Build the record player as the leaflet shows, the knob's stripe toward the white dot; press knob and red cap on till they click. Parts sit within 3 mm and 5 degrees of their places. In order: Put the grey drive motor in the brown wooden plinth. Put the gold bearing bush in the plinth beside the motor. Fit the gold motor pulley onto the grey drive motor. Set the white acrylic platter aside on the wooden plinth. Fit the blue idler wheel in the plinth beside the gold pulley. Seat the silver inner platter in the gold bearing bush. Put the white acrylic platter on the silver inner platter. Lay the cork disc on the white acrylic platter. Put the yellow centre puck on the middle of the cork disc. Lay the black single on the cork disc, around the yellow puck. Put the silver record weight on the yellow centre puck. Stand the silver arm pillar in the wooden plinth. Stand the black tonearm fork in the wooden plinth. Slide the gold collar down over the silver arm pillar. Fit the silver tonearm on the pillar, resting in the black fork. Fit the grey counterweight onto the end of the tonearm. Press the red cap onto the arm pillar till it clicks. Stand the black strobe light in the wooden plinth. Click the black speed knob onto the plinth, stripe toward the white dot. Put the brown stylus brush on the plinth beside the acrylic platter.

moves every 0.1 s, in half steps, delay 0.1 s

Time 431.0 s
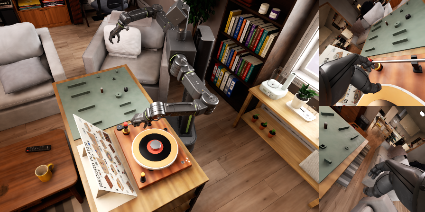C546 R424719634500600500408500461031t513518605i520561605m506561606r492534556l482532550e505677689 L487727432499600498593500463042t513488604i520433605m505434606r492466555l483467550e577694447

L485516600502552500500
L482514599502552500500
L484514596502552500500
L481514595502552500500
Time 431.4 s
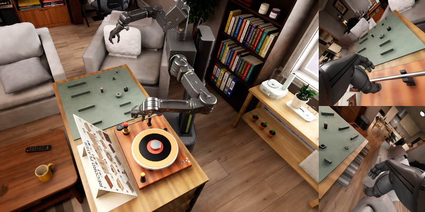C546 R424719634500600500408500461031t513518605i520561605m506561606r492534556l482532550e505677689 L485729446499600499580500441042t513488604i520433605m505434606r492466555l483467550e574692445

L481514595502552500500
L481514593502552500500
L480514591502552500500
L480514591502550500500
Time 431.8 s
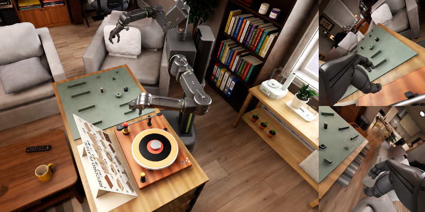C546 R424719634500600500408500461031t513518605i520561605m506561606r492534556l482532550e505677689 L481732461499600499560500420042t513488604i520433605m505434606r492466555l483467550e567691443

L478514589500550500500
L478514588500550500500
L477514586500550500500
L477514586500550500500
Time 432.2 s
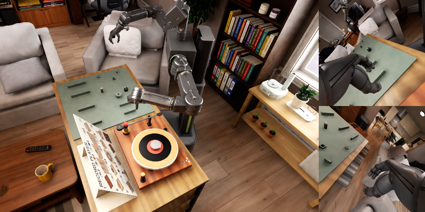C546 R424719634500600500408500461031t513518605i520561605m506561606r492534556l482532550e505677689 L477735478500600499532499405042t513488604i520433605m505434606r492466555l483467550e556690440

L475514584500550502500
L475514584502550501500
L474512582502550500500
Re500500500 L474512580502550500500e390488514
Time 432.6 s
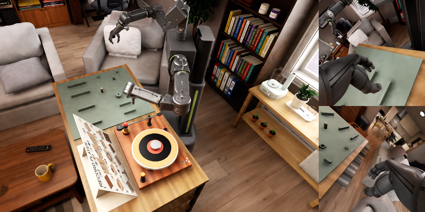C546 R424719634500600500408500461031t513518605i520561605m506561606r492534556l482532550e505677689 L473737490500600499507499400042t513488604i520433605m505434606r492466555l483467550e541689439

L471512579500550500500
L471514579500550500500
L471514579500550500500
L471514579500550500500
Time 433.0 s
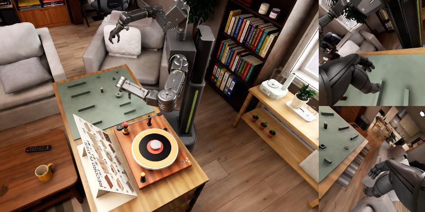C546 R424719634500600500408500461031t513518605i520561605m506561606r492534556l482532550e505677689 L468739504500600500475500403042t513488604i520433605m505434606r492466555l483467550e523687441

L471512579500550502500
L471512579500550502500e393498558
L471514579500550502500e398490563
L473514578500550500500e397478576
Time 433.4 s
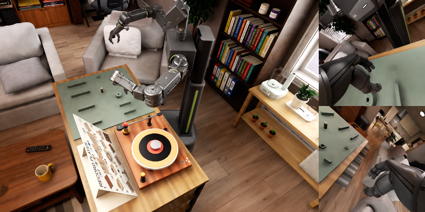C546 R424719634500600500408500461031t513518605i520561605m506561606r492534556l482532550e505677689 L463742517500600500449500414042t513488604i520433605m505434606r492466555l483467550e505687449

L473514578500550500500e399470586
L473512578500550500500e407462592
L474512572500550502500e417464594
L477514561500546502500e429470591
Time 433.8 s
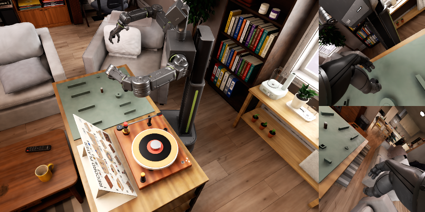C546 R424719634500600500408500461031t513518605i520561605m506561606r492534556l482532550e505677689 L458744530501600500427500432042t513488604i520433605m505434606r492466555l483467550e488683461

L482522547500536502500e445480579
L487536534500522502500e460496559
L494538520e474506539
L498528509
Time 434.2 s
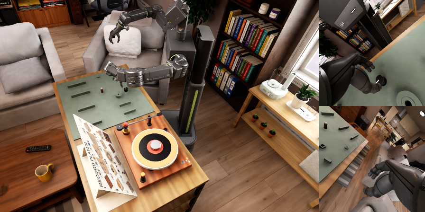C546 R424719634500600500408500461031t513518605i520561605m506561606r492534556l482532550e505677689 L455749538501600500415500447042t513488604i520433605m505434606r492466555l483467550e478679475

L500512502
hold
L502500500500500500500
hold
hold
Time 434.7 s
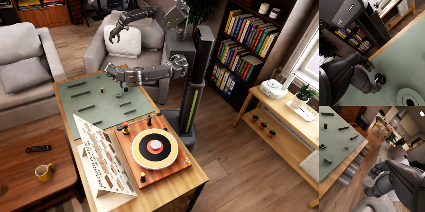C546 R424719634500600500408500461031t513518605i520561605m506561606r492534556l482532550e505677689 L454751538500600500415500448042t513488604i520433605m505434606r492466555l483467550e477680477

L501512498
L503524495
L503532495
L503532497
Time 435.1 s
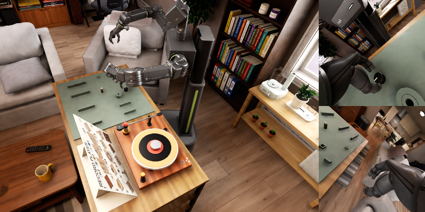C546 R424719634500600500408500461031t513518605i520561605m506561606r492534556l482532550e505677689 L454753538500600500415500448042t513488604i520433605m505434606r492466555l483467550e477681477

L502522500
L502512500
hold
Lt500496500i500503500m500503500
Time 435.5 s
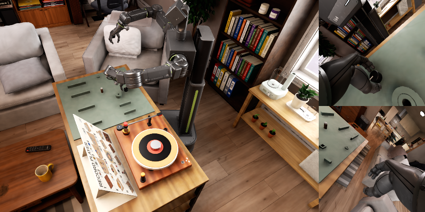C546 R424719634500600500408500461031t513518605i520561605m506561606r492534556l482532550e505677689 L454757538501600500415500448042t513488604i520433605m505434606r492466555l483467550e476683477

Lt500491500i500508500m500509500
Lt500488500i500512500m500512500
Lt500489500i500512500m500512500
Lt500494501i500506500m500503500
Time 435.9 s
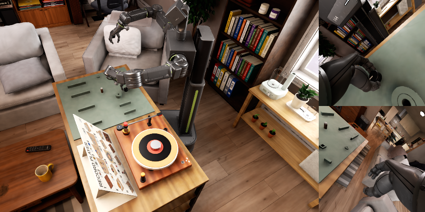C546 R424719634500600500408500461031t513518605i520561605m506561606r492534556l482532550e505677689 L454757538500600500415500448027t513481604i520441606m505442606r492466555l483467550e476683477

Lt500495499i499502499m500503498
Lt501484495i499506497m500507496r500499498l500499499
Lt503475491i498511496m500511495r500500497l500500498
Lt503475490i498512496m500512495
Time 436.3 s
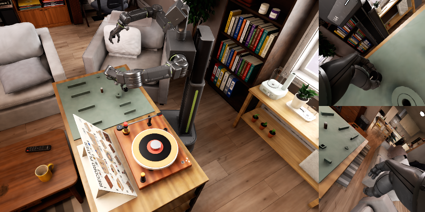C546 R424719634500600500408500461031t513518605i520561605m506561606r492534556l482532550e505677689 L454757538500600500415500448024t512480605i520443606m505444606r492466555l483467550e476683477

Lt503474490i498514496m500514494r500500498l500500498
Lt502475491r500500498l501500498
Lm499514495r500500498
Lr500500498l500500498
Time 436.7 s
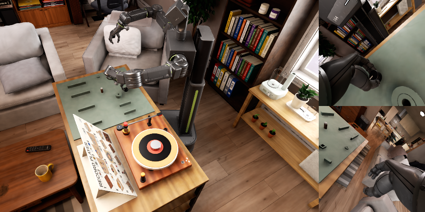C546 R424719634500600500408500461031t513518605i520561605m506561606r492534556l482532550e505677689 L454757538500600500415500448022t513479604i520444605m506444605r492466552l482467547e476683477

hold
Lr499500498l500500498
L501490498
L501472498
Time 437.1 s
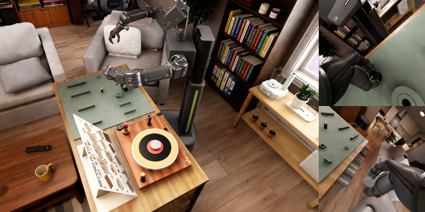C546 R424719634500600500408500461031t513518605i520561605m506561606r492534556l482532550e505677689 L454757538500600500415500448022t513479604i520444605m504445606r492466549l482467545e476683477

L502454500r500499499l500499499e507472494
L502438500e509462494
L504450499e505472497
L502482500e502490500
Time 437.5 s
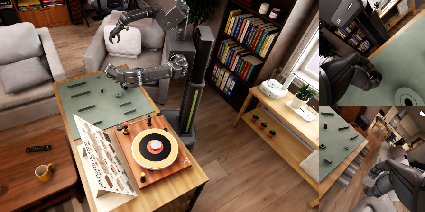C546 R424719634500600500408500461031t513518605i520561605m506561606r492534556l482532550e505677689 L454751538500600500415500448022t513479604i520444605m504445606r492466548l482466543e477680476

L502508500
Lr500499499l500499500
hold
hold
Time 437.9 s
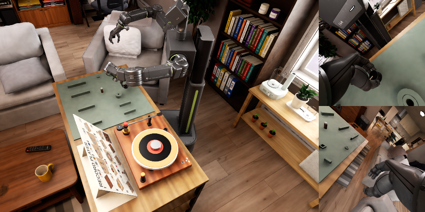C546 R424719634500600500408500461031t513518605i520561605m506561606r492534556l482532550e505677689 L454750538500600500415500448022t513479604i520444605m504445606r492465548l482466543e477679477

hold
B500499501
L501500498 B496492506
B489480515
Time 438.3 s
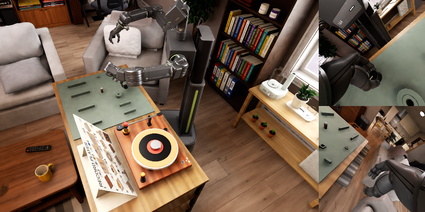C546 R424719634500600500408500461031t513518605i520561605m506561606r492534556l482532550e505677689 L454750538500600500415500448022t513479604i520444605m504445606r492465547l482465543e477679477

B482466526
B477456534
B475451537
B476453535
